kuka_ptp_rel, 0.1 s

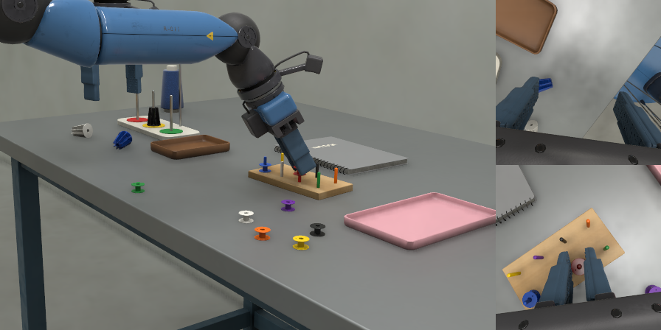R joints -1 28 60 -9 -58 -163, 708 -233 44, 49 -12 -86, -23 -97 0, 19. L joints -18 18 95 0 -113 133, 514 78 126, 1 0 -100, -90 -43 -1, 94. Torso joints 777. Camera 87 -1111 323, 49 83 -26, 86 -51 2

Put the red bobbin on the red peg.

R: PTP_REL {A1 0.01, A2 0.06, A3 -0.62, A4 -0.05, A5 0.56, A6 0.09}
R: GRIP(0.4)
